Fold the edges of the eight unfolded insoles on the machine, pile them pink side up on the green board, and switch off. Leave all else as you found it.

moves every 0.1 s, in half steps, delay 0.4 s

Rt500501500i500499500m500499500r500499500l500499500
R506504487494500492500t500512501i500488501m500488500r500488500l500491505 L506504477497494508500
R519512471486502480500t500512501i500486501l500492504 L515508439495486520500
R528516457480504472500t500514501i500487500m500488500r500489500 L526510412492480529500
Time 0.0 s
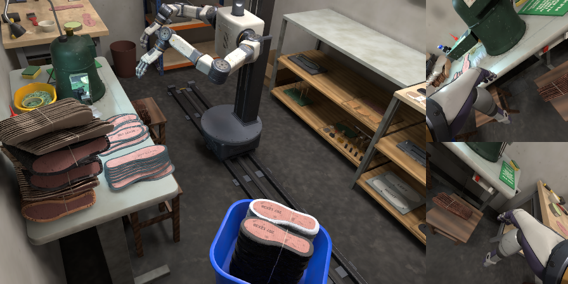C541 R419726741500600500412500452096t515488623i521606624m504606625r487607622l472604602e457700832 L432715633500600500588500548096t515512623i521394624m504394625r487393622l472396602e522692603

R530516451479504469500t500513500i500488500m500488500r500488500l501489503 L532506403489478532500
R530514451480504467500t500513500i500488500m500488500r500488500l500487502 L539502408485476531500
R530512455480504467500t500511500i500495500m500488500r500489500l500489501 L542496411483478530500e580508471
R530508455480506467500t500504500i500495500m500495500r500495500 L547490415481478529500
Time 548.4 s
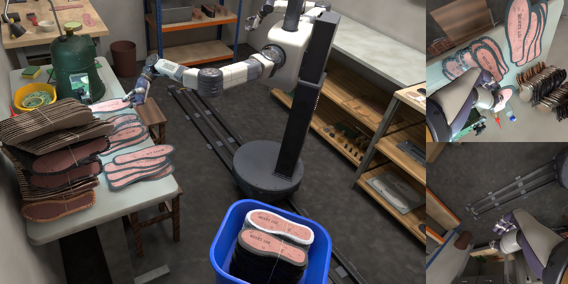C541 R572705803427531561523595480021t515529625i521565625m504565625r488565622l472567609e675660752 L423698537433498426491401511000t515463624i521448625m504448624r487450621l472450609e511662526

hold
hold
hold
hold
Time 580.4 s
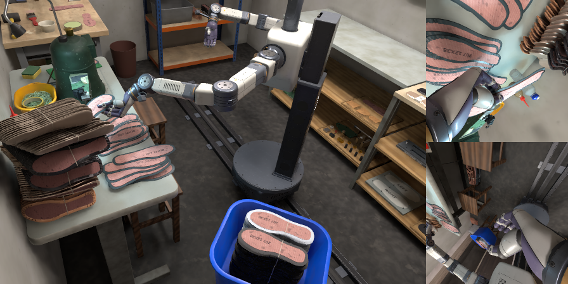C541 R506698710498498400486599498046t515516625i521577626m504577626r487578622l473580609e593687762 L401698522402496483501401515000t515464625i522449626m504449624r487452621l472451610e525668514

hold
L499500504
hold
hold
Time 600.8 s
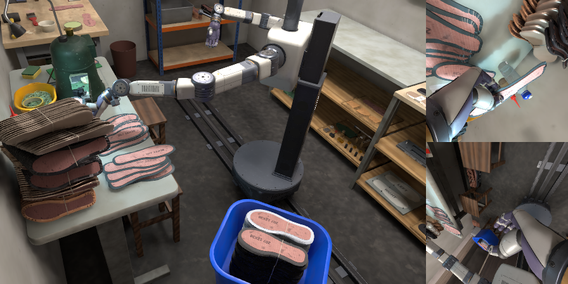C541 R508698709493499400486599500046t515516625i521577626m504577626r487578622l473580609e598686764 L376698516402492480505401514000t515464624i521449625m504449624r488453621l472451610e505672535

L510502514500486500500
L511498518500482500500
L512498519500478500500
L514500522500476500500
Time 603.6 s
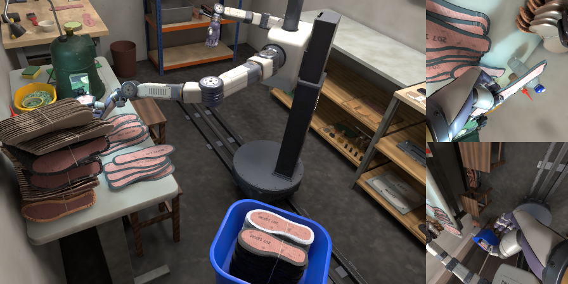C541 R508698709493499400486599500046t515516625i521577626m504577626r487578622l473580609e598686764 L383700524400492500508401513000t515465625i521450625m504449623r488454621l472451610e513671524

L504502514500514500500
L504500512500512500500
L505500517500512500500
L507498517500512500500
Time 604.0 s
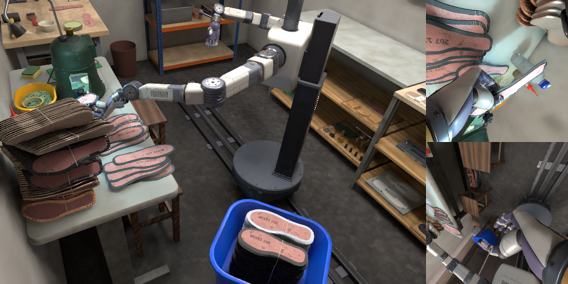C541 R508698709493499400486599500046t515516625i521577626m504577626r487578622l473580609e598686764 L384700527401492509509401513000t515464624i520449625m504449623r487453622l472451610e515671522

L507500517500512500500
L505502515500514500500
L504502514500516500500
L504500514500516500500
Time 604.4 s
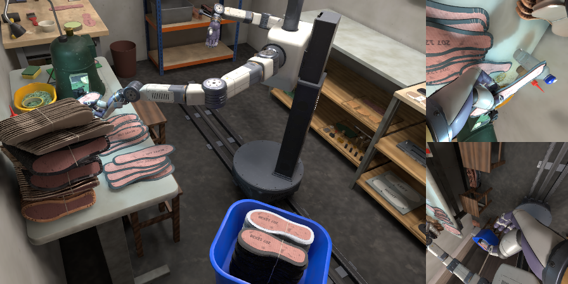C541 R508698709493499400486599500046t515516625i521577626m504577626r487578622l473580609e598686764 L385700530402492518510401512000t515464624i520449625m504449623r487453622l472451610e516671521

L505498515500514500500
L507500517500512500500
L505500515500512500500
L505502515500514500500
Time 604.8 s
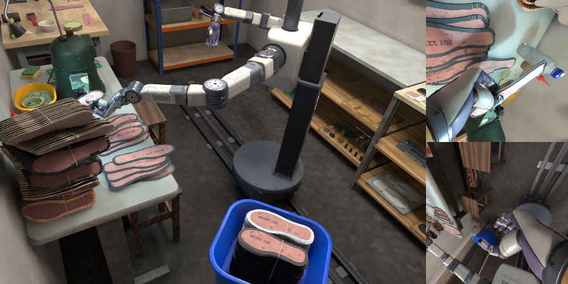C541 R508698709493499400486599500046t515516625i521577626m504577626r487578622l473580609e598686764 L386700533404492526511401511000t515464624i520449625m504449623r487453622l472451610e517672521

L505500515500514500500t499488496
L509502518500512500500
L509498518500510500500
L511500518500512500500
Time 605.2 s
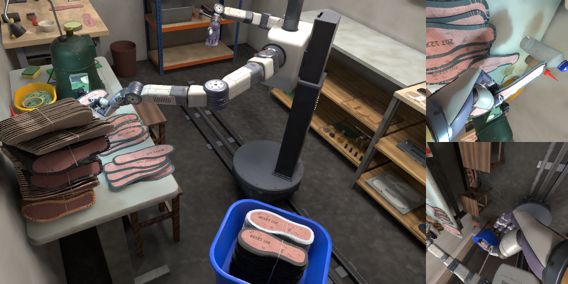C541 R508698709493499400486599500046t515516625i521577626m504577626r487578622l473580609e598686764 L388700536406492534512401509000t515464624i520449625m504449623r487453622l472451610e517672520

L509498516500510500500
L511502517500510500500
L512500515500510500500
L514500515500510500500
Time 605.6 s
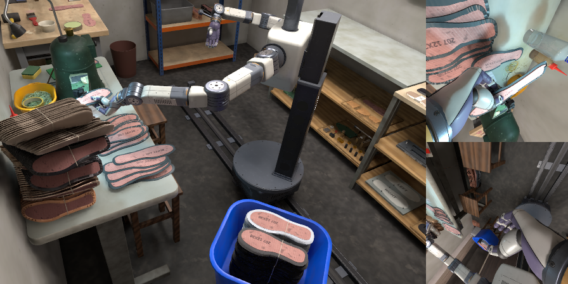C541 R508698709493499400486599500046t515516625i521577626m504577626r487578622l473580609e598686764 L389700540410492542513401508000t514464624i520449625m504449623r487453622l472451610e518672520

L513498511500512500500
L514502509500514500500
L514502507500514500500
L516500508500514500500
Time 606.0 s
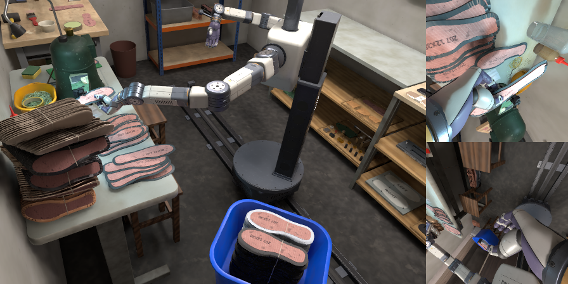C541 R508698709493499400486599500046t515516625i521577626m504577626r487578622l473580609e598686764 L392700543413492548513401507000t514464624i520449625m504449623r487453622l472451610e519672519

L516500508500514500500
L516500508499514502500
L516500508500512500500
L518498508500510500500
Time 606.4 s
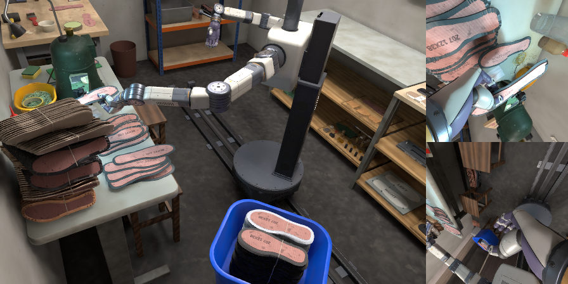C541 R508698709493499400486599500046t515516625i521577626m504577626r487578622l473580609e598686764 L394700545417492556514401506000t514465624i520450625m504449623r487453622l472451610e520673518

L519502507498510499500
L518500504500508500500
L511502504500506500500
hold
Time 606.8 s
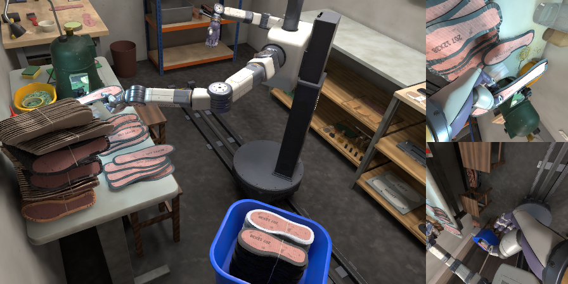C541 R508698709493499400486599500046t515516625i521577626m504577626r487578622l473580609e598686764 L398700547423491563515401505000t515464624i520449625m504449623r487453622l472451610e522672516

hold
hold
hold
hold
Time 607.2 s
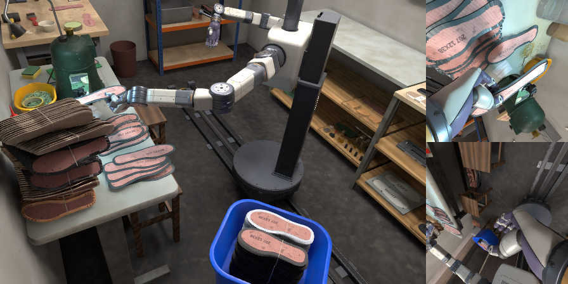C541 R508698709493499400486599500046t515516625i521577626m504577626r487578622l473580609e598686764 L401700548426492567515401504000t514465624i520449625m504449623r487453622l472451610e523672515

L519500494
R498500499 L537498490501500498500
R498500499500498500500 L558498493
L566492500
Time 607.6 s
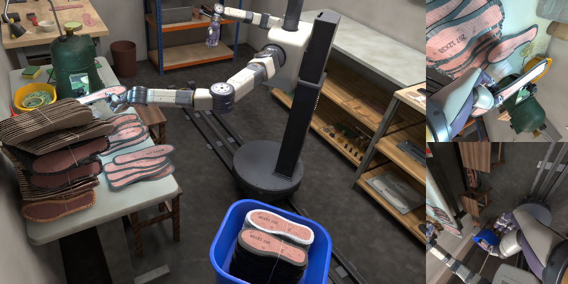C541 R508698709493499400486599500046t515516625i521577626m504577626r487578622l473580609e598686764 L401700548427492567515401504000t514465624i520450625m504449623r487453622l472451610e523672515

R498500499 L574492511
R498500499498498499500 L582492520
L584490533500506500500e566474470
R500500500500498500500 L579490547500512500500
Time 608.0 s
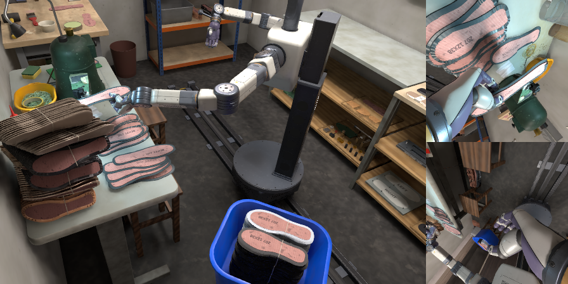C541 R508698709493499400486599500046t515516625i521577626m504577626r487578622l473580609e598686764 L407700547426492567514401504000t514464624i520449625m504449623r487453622l472451610e529670511

R498500499 L574494574500524500500
R498500499500498500500 L568500596500534500500
R497500501 L566502610500542500500
R497500501500498500500 L566502614500544500500
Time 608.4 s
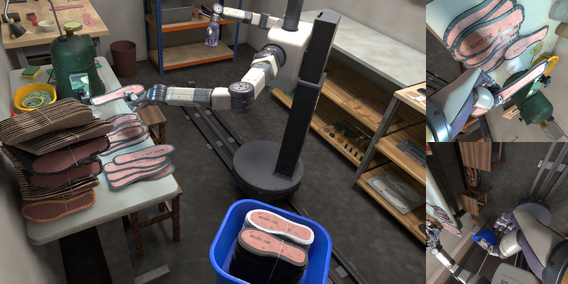C541 R508698709495498400486599499046t515516625i521577626m504577626r487578622l473580609e597686764 L425698552428492569514401504000t514464624i520449625m504449623r487453622l472451610e545663504

R498500499500498500500 L568500615500544500500
R499500497500498500500 L571500614500544500500
R498500499500498500500 L574500610500546500500
L574500609500546500500
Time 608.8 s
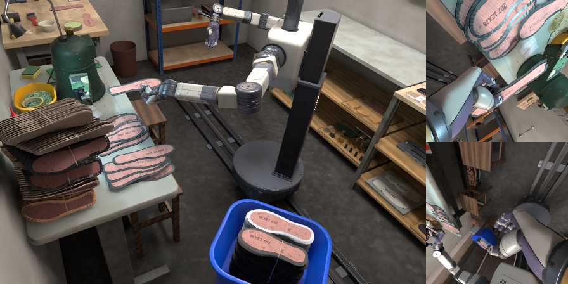C541 R508698709496498400486599499046t515516625i521577626m504577626r487578622l473580609e596686763 L438697569442492581515401501000t514464624i520449625m504449623r487453622l472451610e547662503

R498500499500498500500 L575500607500546500500
R498500499 L577502607500546500500
R498500499500498500500 L579502608500548500500
R498500499 L581502609500548500500
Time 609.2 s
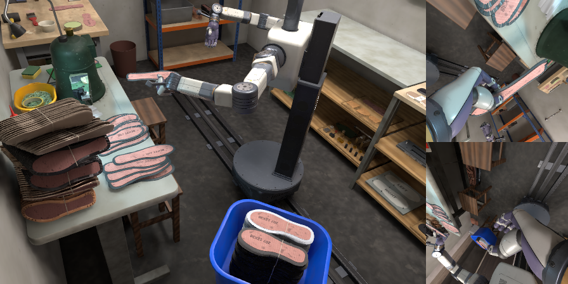C541 R507698709497498400486599499046t515516625i521577626m504577626r487578622l473580609e595686763 L453698592469492595514401497000t514464624i520449625m504449623r487453622l472451610e543663504

R498498499500498500500 L581502607500550500500
L582502605500550500500e429526547
R498500499500498500500 L582500605500552500500e422524560
L581500607500554500500e414524576
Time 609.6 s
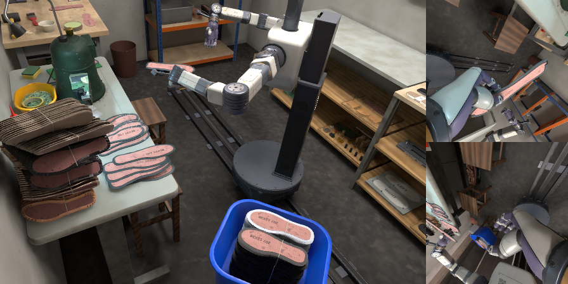C541 R507698709499498400486599499046t515516625i521577626m504577626r487578622l473580609e594686763 L472698616505492600512401492000t514464624i520449625m504449623r487453622l472451610e531668510

R498500499500498500500 L581502609500558500500
R497500501 L577502607500560500500
R498500499498498499500 L569502605500560500500
R498500499 L562502596500554500500
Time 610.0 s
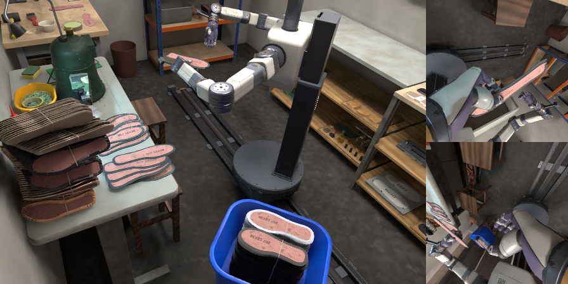C541 R507698708500498400486599498046t515516625i521577626m504577626r487578622l473580609e593686762 L490698637538492592509401488000t514464624i520449625m504449623r487453622l472451610e516674521

R498500499500498500500 L540500563500536500500
L515498524
L502498501
hold
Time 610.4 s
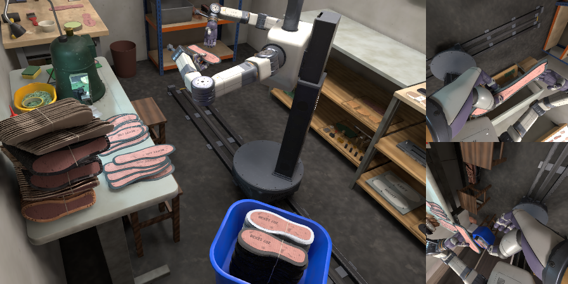C541 R506698708501498400486599498046t515516625i521577626m504577626r487578622l473580609e593686762 L504698655568492572504401486000t514464624i520449625m504449623r487453622l472451610e503678538

hold
hold
hold
hold
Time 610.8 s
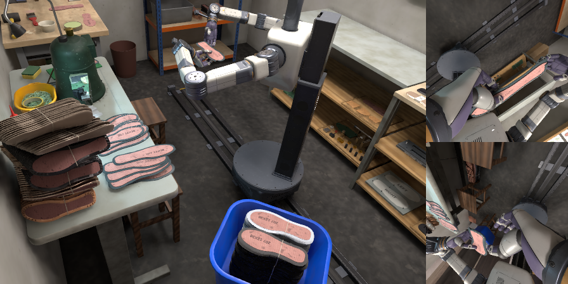C541 R506698708502498400486599498046t515516625i521577626m504577626r487578622l473580609e592686762 L510698662579492561502401485000t514464624i520449625m504449623r487453622l472451610e497680550

hold
hold
hold
hold
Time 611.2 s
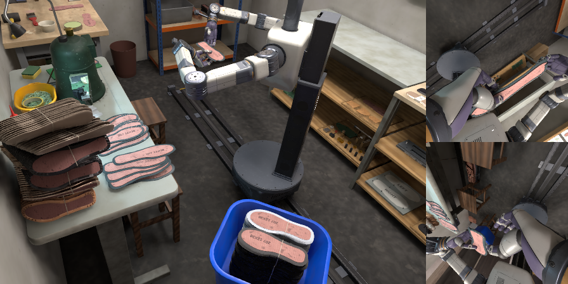C541 R506698708502498400486599498046t515516625i521577626m504577626r487578622l473580609e592686762 L510698663579493561502401486000t514464624i520449625m504449623r487453622l472451610e497680549

hold
hold
hold
hold
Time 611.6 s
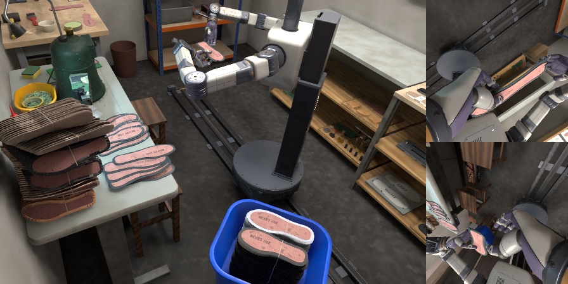C541 R506698708502498400486599498046t515516625i521577626m504577626r487578622l473580609e592686762 L510698663579493561502401486000t514464624i520449625m504449623r487453622l472451610e497680549

hold
hold
R499498496t500503500i500498500m500498500r500499500l500498500
R490496473502492494500t500506500i500494500m500494500r500495500l500494500
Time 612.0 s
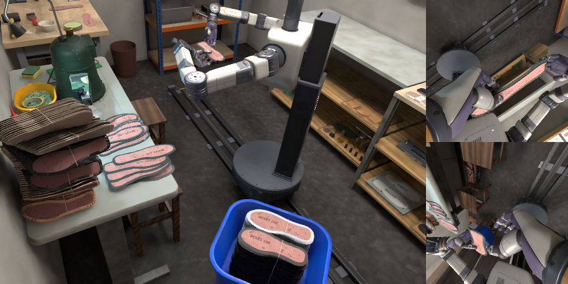C541 R506698708502498400486599498046t515516625i521577626m504577626r487578622l473580609e592686762 L510698663579493561502401486000t514464624i520449625m504449623r487453622l472451610e497680549

R480496448505484487500t500506500r500495500
R477496437505482487500t500505500i500494500m500494500r500495500l500494500
R484498442504486489500t500505500i500494500m500494500r500495500l500495500
R497498453t500505500i500494500m500494500r500495500l500495500
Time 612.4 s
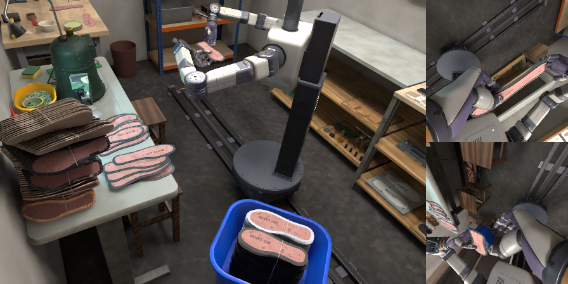C541 R506698708501498400486599498045t515517625i521577626m504577626r487578622l473580609e592686762 L510698663579493561502401486000t514464624i520449625m504449623r487453622l472451610e497680549

R503500461t500505500i500494500m500494500r500495500l500495500
R504500476t500506500i500494500m500494500r500495500l500495500 Lt499489496i500507497
Rt499506500i500494500m500494500r500495500l500495500
R501500498t499505500i500494500m500494500r500495500l500495500
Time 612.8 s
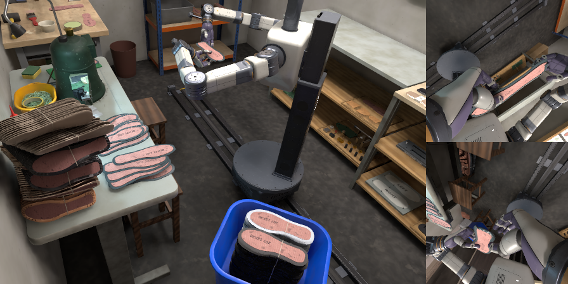C541 R503697696513500401495600500029t515524625i521568626m504568626r487570622l473571609e580684756 L510698663579492561502401485000t514464624i520449625m504449623r487453622l472451610e497680549

R500500500498498499500t500506500i500494500m500494500r500495500l500495500
Rt500506500i500493500m500494500r500494500l500495500
R500500500500500500500t500506499i500493499m500494499r500494500l500495500
Rt500506499i500494499m500495499r500494500l500495500
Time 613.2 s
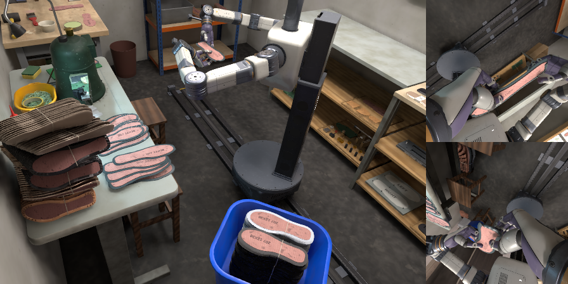C541 R503697692513500401495600500015t515531625i521561626m504560626r487564622l472565609e580685756 L510698663579492561502401485000t514464624i521449625m504449623r487453622l472451610e497680549

Rt500503499i500497499m500499499r500491500l500492500
Rt501508497i499496498m500499499r500491500l500491500
Rt501513495i499493497m500498498
Rt501515495i499492497m500497499
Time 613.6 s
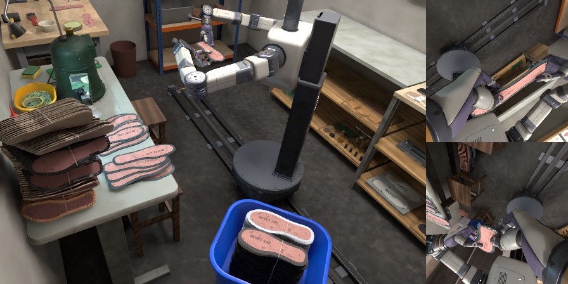C541 R503697692513500401495600499002t515537625i521554626m504554626r487558622l472559609e580685756 L510698663579492561502401486000t514464624i521449625m504449623r487453622l472451610e497680549

Rt501513496i499491497
hold
Rm500496498
hold
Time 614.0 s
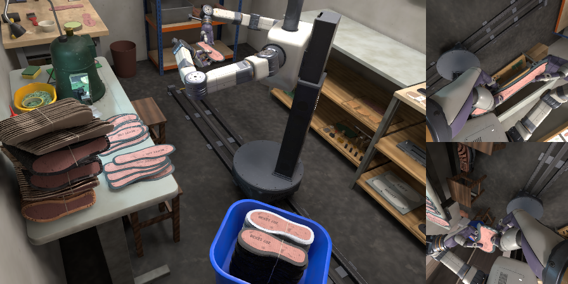C541 R504697692513500401495600499000t515539624i521554626m504553625r487548622l472549609e580685756 L510698663579492561502401485000t514464624i521449625m504449623r487453622l472451610e497680549

hold
hold
hold
hold
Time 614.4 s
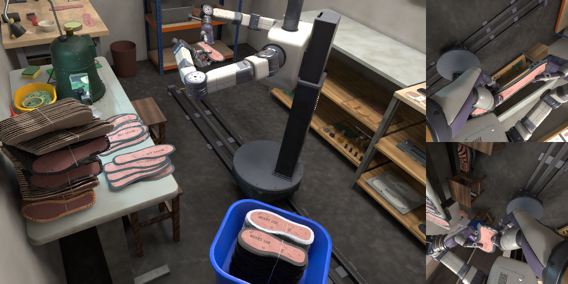C541 R504697692513500401495600499000t515539624i520553626m504553625r487547622l472549609e580685756 L510698663579493561502401486000t514464624i521449625m504449623r487453622l472451610e497680549

hold
hold
hold
hold
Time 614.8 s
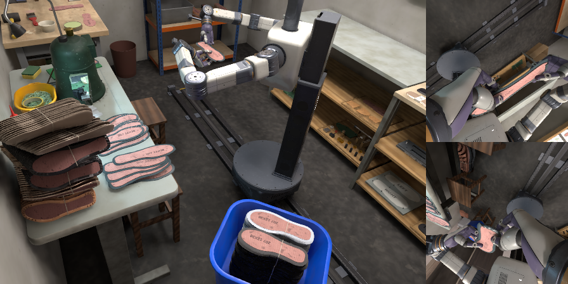C541 R504697692513500401495600499000t515539624i520553626m504553625r487547622l472549609e580685756 L510698663579493561502401486000t514464624i521449625m504449623r487453622l472451610e497680549

Lt500492498i500505498
Lt500497499i500502499r500501500
Lt500501500i500499500m500499500r500499500l500499500
Lt500503500i500497500m500496500r500496500l500496500
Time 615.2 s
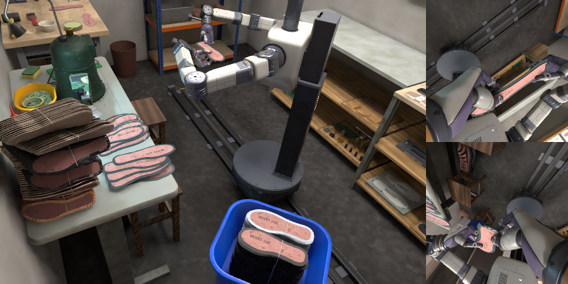C541 R504697692513500401495600499000t515539624i520553626m504553625r487547622l472549609e580685756 L510698663579493561502401486000t514464624i521449625m504449623r487453622l472451610e497680549

Lt500505499i500494500m500494500r500496500l499495500
Lt500516499i500482500m500482501r499479500l500476500
Lt500513500i500480500m500485501r499476500l500479500
Lm500486501r500481500
